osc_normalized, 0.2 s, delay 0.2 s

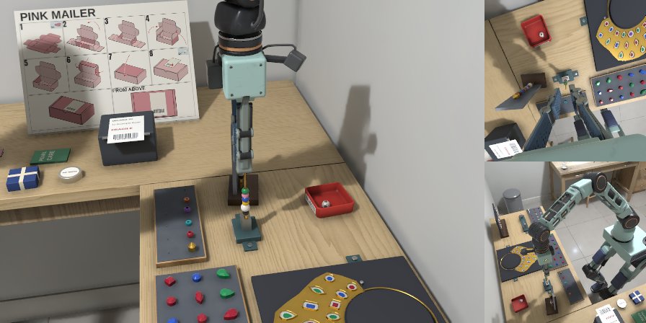R 594 61 160, 0 0 -100, -11 -99 0, 22. Base. Camera 404 -637 594, 22 82 -52, 96 -27 -2

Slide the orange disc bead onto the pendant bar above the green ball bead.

[-0.131, 0.160, -0.092, 0.000, 0.000, 0.000, 0.68, 0.000, 0.000, 0.000]
